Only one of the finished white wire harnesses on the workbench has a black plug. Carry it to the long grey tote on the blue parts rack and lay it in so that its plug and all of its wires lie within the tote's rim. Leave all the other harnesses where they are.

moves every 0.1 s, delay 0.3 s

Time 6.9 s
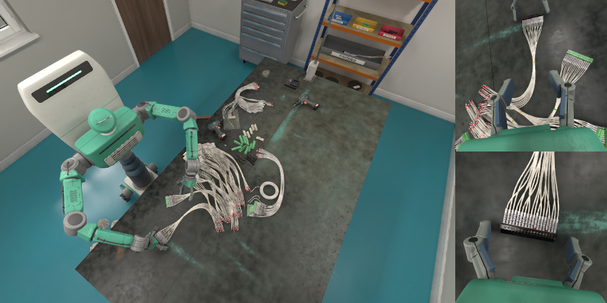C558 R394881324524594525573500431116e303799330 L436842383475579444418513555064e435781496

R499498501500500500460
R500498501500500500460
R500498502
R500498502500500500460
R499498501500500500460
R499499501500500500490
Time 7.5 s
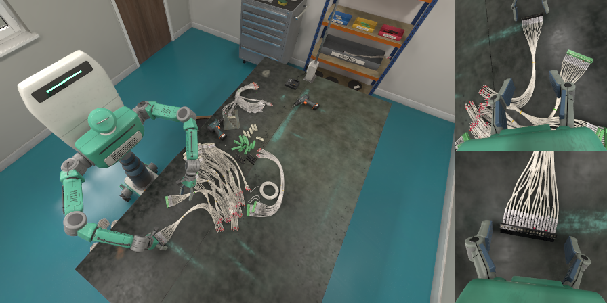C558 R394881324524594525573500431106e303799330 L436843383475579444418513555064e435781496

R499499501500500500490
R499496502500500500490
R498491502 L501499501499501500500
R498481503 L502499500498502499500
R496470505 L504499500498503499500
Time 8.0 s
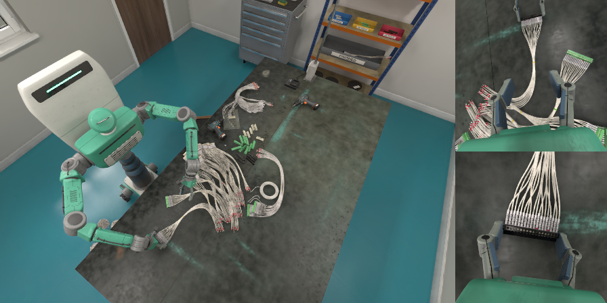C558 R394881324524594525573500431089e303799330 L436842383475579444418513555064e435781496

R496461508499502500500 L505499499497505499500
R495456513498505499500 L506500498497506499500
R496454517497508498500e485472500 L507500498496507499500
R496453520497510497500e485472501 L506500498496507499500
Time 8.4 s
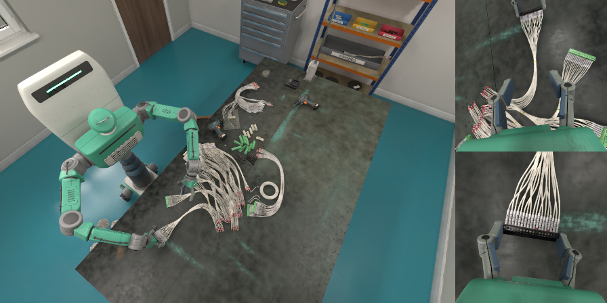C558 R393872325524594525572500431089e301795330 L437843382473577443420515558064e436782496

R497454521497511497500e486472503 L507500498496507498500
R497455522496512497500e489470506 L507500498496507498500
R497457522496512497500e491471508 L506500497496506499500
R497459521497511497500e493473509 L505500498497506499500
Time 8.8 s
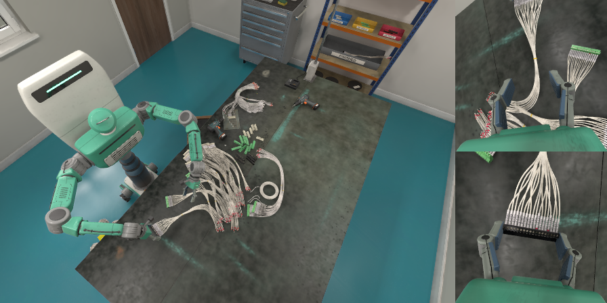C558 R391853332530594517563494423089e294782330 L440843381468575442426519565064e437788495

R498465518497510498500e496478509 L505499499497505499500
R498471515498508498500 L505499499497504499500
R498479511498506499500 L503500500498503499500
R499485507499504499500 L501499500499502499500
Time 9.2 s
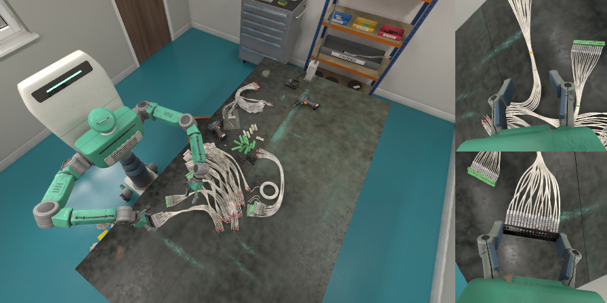C558 R390836340536593506548487413089e288768333 L443844379464573441433524571064e436793492

R499492505
L500498501
hold
hold
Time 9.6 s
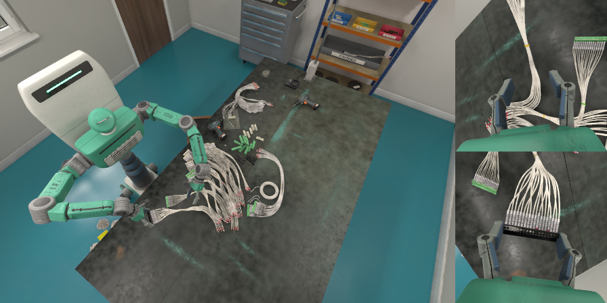C558 R390829344538593500541484410089e286761336 L445844378462572441437526573064e436795490

hold
L498501499
L496506496
L492513490
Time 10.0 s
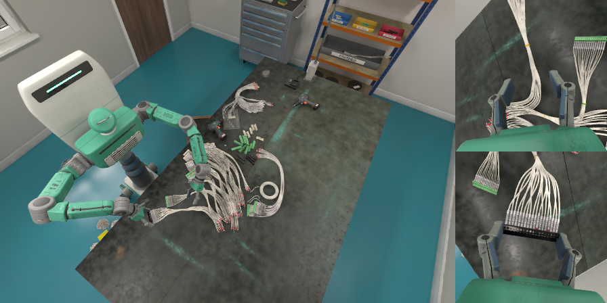C558 R390828344538593501541484410089e286761336 L445844378463572441436527573064e436795490

L489519486
L487523482
L487523482500500500500
L489519485
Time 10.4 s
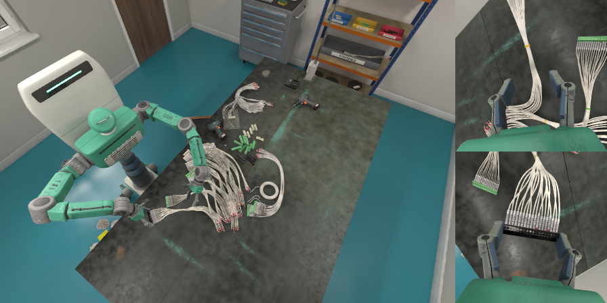C558 R390828344538593501541484410089e286761336 L443849375462572441437527573064e434797487

L491514489
R500497502 L494509493
L495505497
L498501500
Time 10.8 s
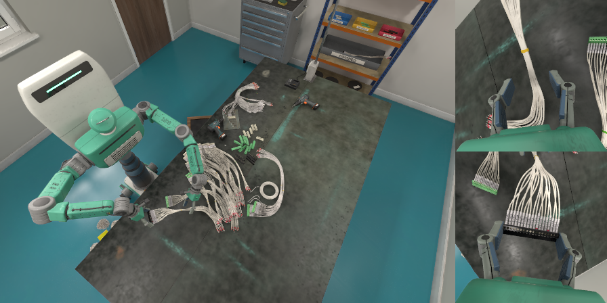C558 R390829344538593501541484410089e286761336 L438858367462572442437526573064e429804479

hold
L499498502
hold
hold
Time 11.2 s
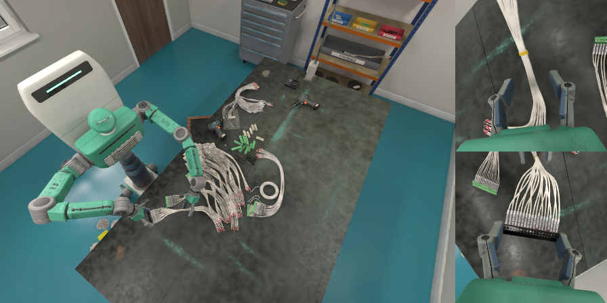C558 R390828344538593501541484410089e286761336 L437861365462572441437526573064e427806476

hold
hold
L499497502
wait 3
L499498502500500500460
L499498502500500500460
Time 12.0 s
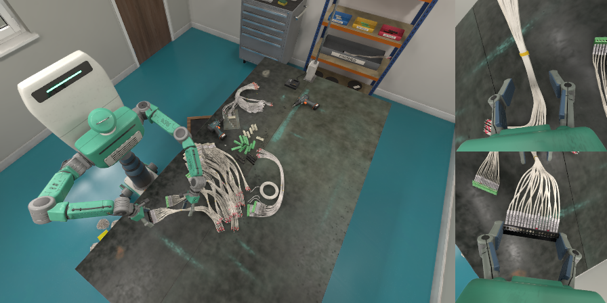C558 R390828344538593501541484410089e286761336 L437861365462572441437526573064e427806476

L499498502500500500460
L499498502500500500460
L499499502500500500460
L499499502500500500476
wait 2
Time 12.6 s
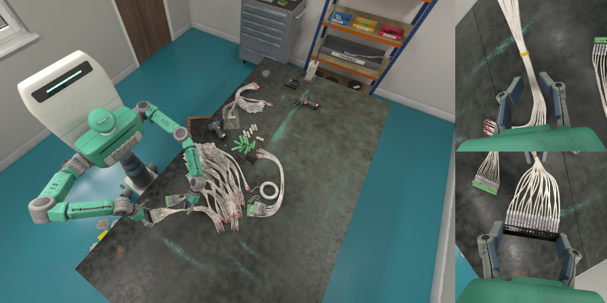C558 R390828344538593501541484410089e286761336 L437861365462572442437526573024e427806475

R500499503500500499500 L499495504500500499500
R501499506500500498500 L499491507501499497500
R504501512501499497500 L500482513503499494500e507483511
R507503519502498496500 L501472520504498491500
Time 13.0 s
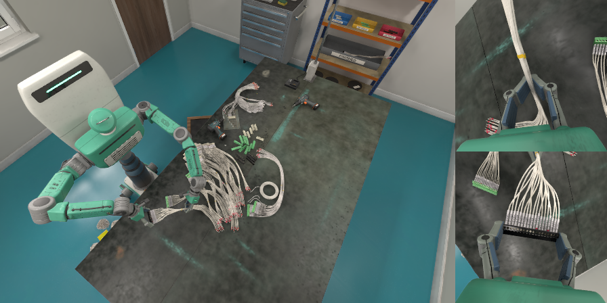C558 R390828344538593501541484410089e286761336 L436861365462572442437526573000e427806475

R507504520502498496500 L501472521504497491500
L500484513
R500499504
R500499500 L499500501
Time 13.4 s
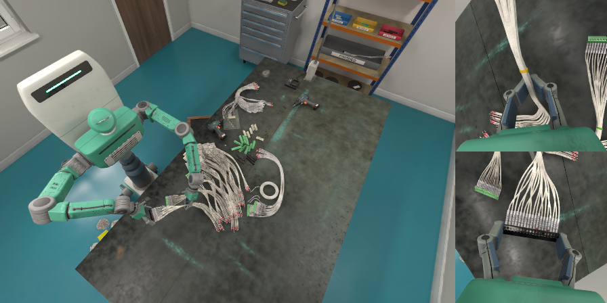C558 R392830348541591503541484410089e287761336 L437854369470577444437529573000e431797482

hold
hold
R498497500 L500501500499500501540
R498497497499500501500 L500506498499501502540
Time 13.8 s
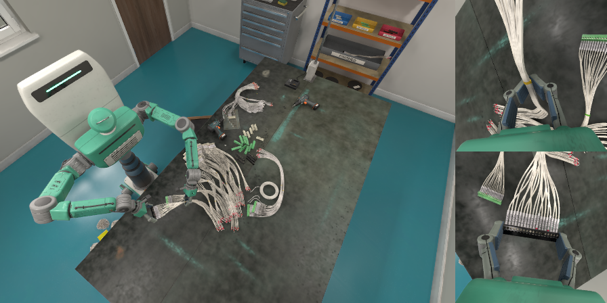C558 R393831351543590504542484411089e288761336 L437851372474579445437530572000e432792484

R496496492499501502500 L501513494498502504540
R494494490498501503500 L502516491497502506540
R494494490498501503500 L502518492497502506540
R495495492499501502500 L501514493497501505521
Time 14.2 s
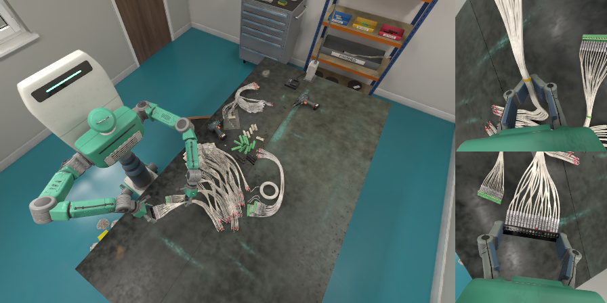C558 R392830350543590504542484411089e287761336 L437852372472578444437529572000e432794483

R497496495499501501500 L501509496498501504500
R498496497499501501500 L500504498498501502500
L500501500499500501500
hold
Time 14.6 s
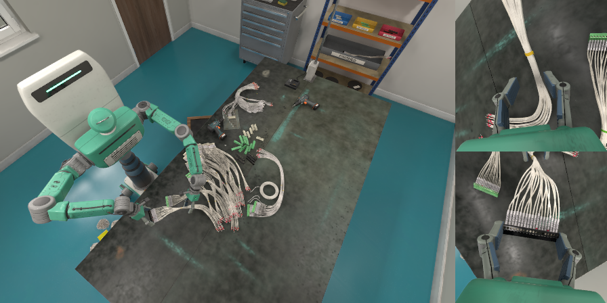C558 R390829346539592501541484410089e286760336 L438860367464574443437527573052e429804478

L499498502
hold
L499498502500500500460
L499498502500500500460
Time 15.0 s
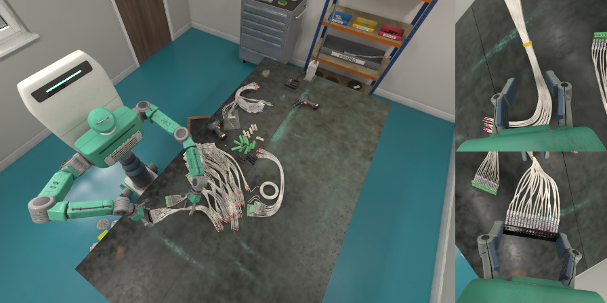C558 R390828344538593500541484410089e286760337 L439862366462572442437526573052e427807476

L499498502499500500460
hold
L499498503500500500460
L500498502500500500470
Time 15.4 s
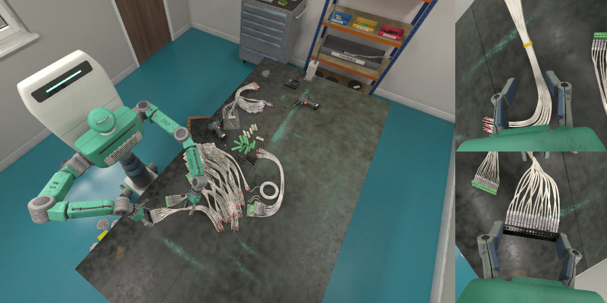C558 R390828344538593500541484410089e286760337 L438862366462572442437526573052e427807476

L500498502
hold
hold
hold
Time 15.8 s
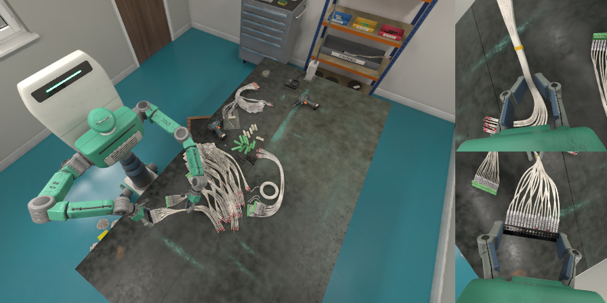C558 R390828344538593500541484410089e286760337 L438861366462572442437526573013e427807476

hold
R500499504500500499500 L499494505501499498500
R502500509501499498500 L499487509502499496500
R505503516502498497500 L499475516503498493500
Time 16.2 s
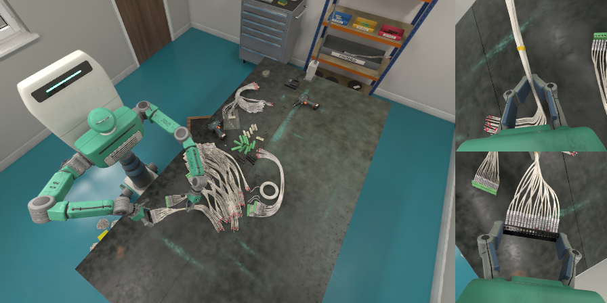C558 R390828344538593500541484410089e286760337 L438861366462572442437526573000e428807476

R509505522502497495500 L498467523505498490500
R511506527502497494500e511507499 L499460529507497487500
R512506530503497493500 L499456532508496485500
R512507529504497493500 L499455532507496485500e495445520
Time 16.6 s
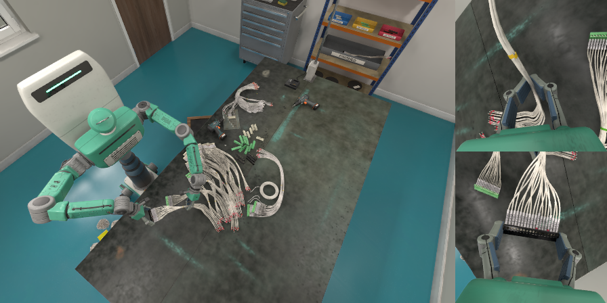C558 R391829347540591502541484410089e287760336 L438857369467575443437528573000e431800481

R507504520 L500471521505497491500e495469511
L500489508502499497500e498493500
hold
hold
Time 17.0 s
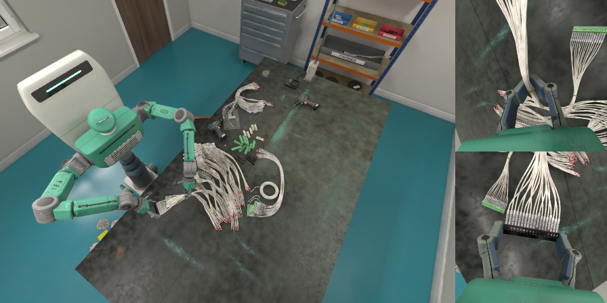C558 R396833359548587508544484412089e290762337 L438839382488585449440534572000e432775492

hold
L499498502500500500540
L500499502500500500540
L500499502500500500540
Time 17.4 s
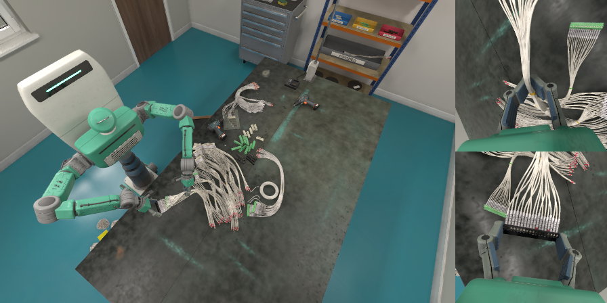C558 R397834360549587509544484412089e291762337 L439837383490586451440535572000e431772493

L500498502500500500540
L499498502500500500540
L499498501499500500539
hold
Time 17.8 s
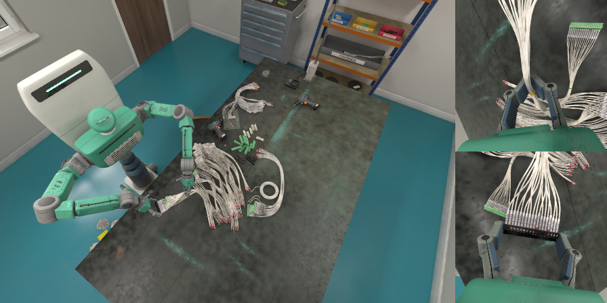C558 R397833360549587509544484412089e291762337 L438837383490586451440534572000e431772493

L500498502
hold
hold
hold
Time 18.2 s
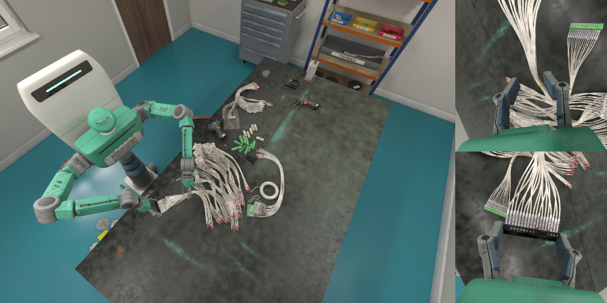C558 R397833360549587509544484412089e291762337 L438837383490586450440535572040e431772493

hold
hold
R500497501 L499499502499499500500
R499496499501499500500 L498500503498498500500
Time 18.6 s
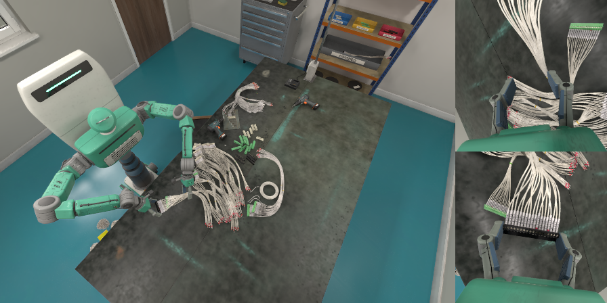C558 R397833360549587509544484412089e291762337 L438837383490586450440535572058e431772493

R499494496501498502500 L497502505495497499500
R498492493501498503500 L496503506491495499500
R498490492502497504500 L495505507488493499500
R498488491502496504500 L494505508486492499500
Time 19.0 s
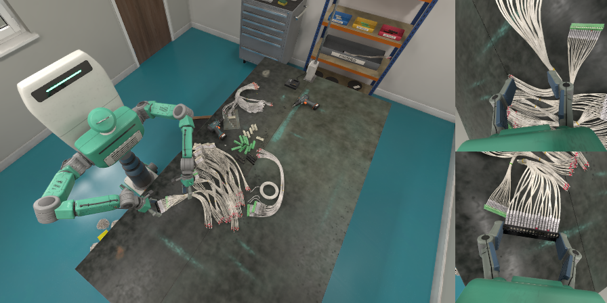C558 R397833360549587510545485412089e291762336 L438838384491586449439536571058e432772494

R498488489502496504500 L492506508486491500500
R498488488503496504500 L491507508486491500500
R498488488503497505500 L489508508486492500500
R497488489502497504500 L490505508486493500500e439459451
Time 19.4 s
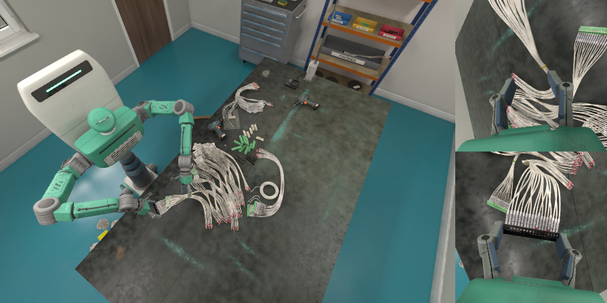C558 R396830356543589514549490414089e290764335 L436840386498576435433547558058e432767500

R497489489502497504500 L495502509487492499500e454481460
R499490490502497504500 L498504509487491499500e472497471
R500490493501497504500 L499504508488493499500e483504478
R499492495501497503500 L498504507491494500500e492507484
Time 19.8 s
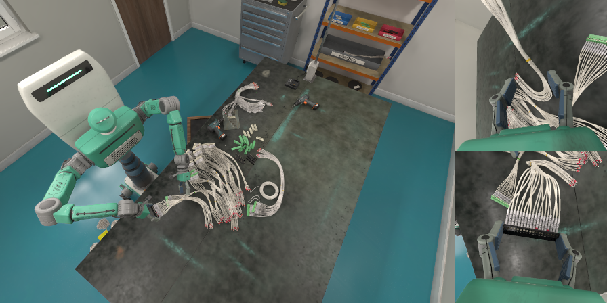C558 R396825350536591520554496416089e291766335 L432844389506561421427556539058e412748487

R499492497501498502500 L497501505493496500500
R499495498 L497501504496497499500
R500497500 L499500503498498500500
R499497500500500500500 L499499501499500500500
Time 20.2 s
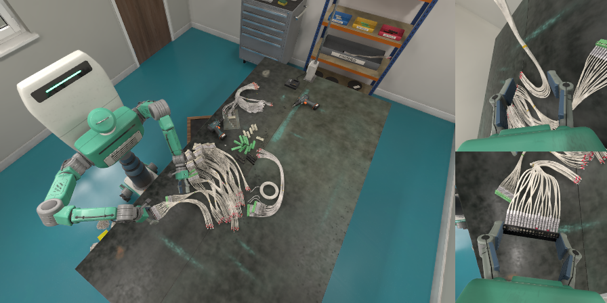C558 R395822346530592524558502419089e294766335 L432846392515548413424562521058e403747478

hold
R500498502
hold
hold
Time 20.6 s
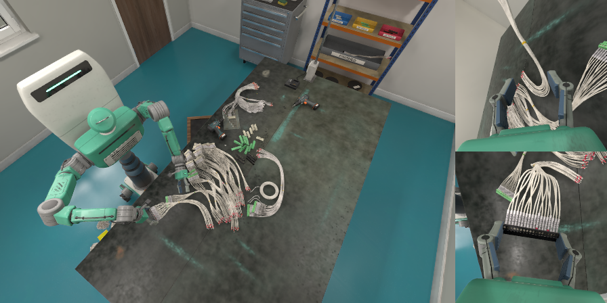C558 R395821345529593524559503419089e294766335 L431846393518544412424563516058e402748477

hold
hold
hold
L499501497499499501500
L498504492498499502500
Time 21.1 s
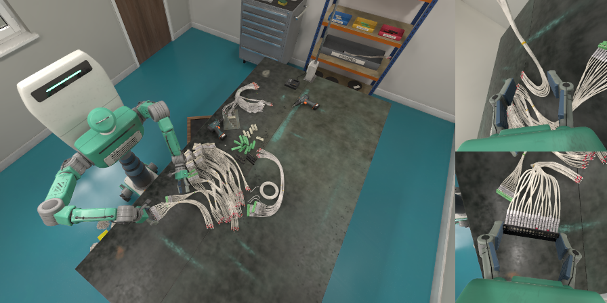C558 R395821345529593524559503419089e294766335 L431846393518544412424563516058e402748477

L498509484498498504500
L498512479497497505500
L498512479496497505500
L498509483497497505500
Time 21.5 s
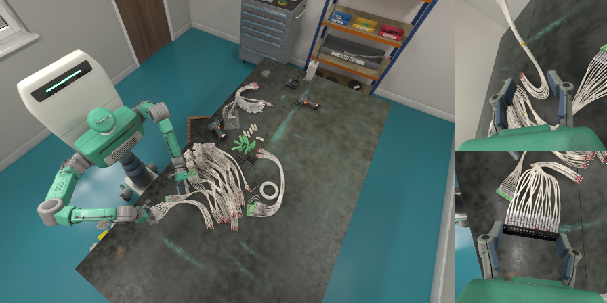C558 R395821345529593524559503419089e294766335 L431848390518543411422561514058e402749475

L498506489498498503500
L498503494498499502500
hold
hold
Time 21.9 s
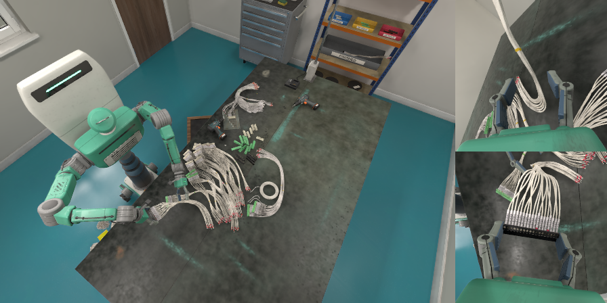C558 R395821345529593524559503419089e294766335 L430853381518541411417556509058e404757470

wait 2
L500498501500500500460
L500498501500500500460
L500498501500500500460
hold
L500498502500500500460
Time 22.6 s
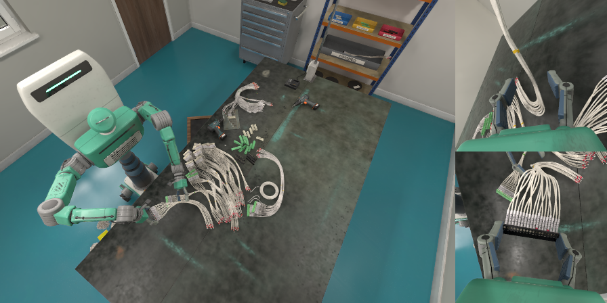C558 R395821345529593524559503419089e294766335 L430854380518540410417555507058e404759469

L499498502500500500477
hold
L499499501
hold
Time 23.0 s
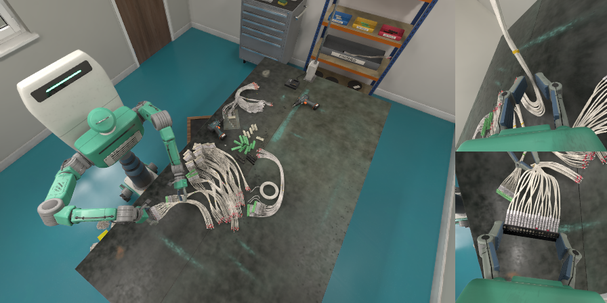C558 R395821345529593524559503419089e294766335 L430854380518540410417555507018e404759469

hold
hold
hold
R500499504500500499500 L500495503501500499500
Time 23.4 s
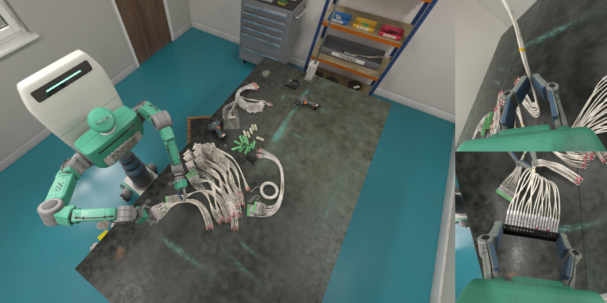C558 R395821345529593524559503419089e294766335 L430854380518540410417555507006e404759469

R501501507 L501491505504501498500
R502503511500501497500 L502484508507502497500
R504506516500501496500 L503479511510503496500
R505508520500501495500 L504473513513504495500
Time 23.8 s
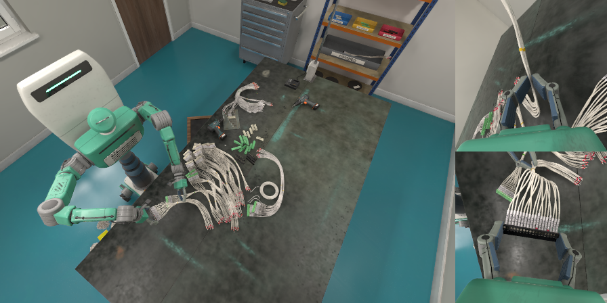C558 R395821346529592525559503419089e294766335 L430854380519541411417555508005e404758469

R506510523500502494500 L505470515515505494500
R506510523500502494500e501505498 L505470516516505494500
R506509522499501494500e503505499 L505470516516505495500
R506509522500501494500e504503500 L505470515515504495500
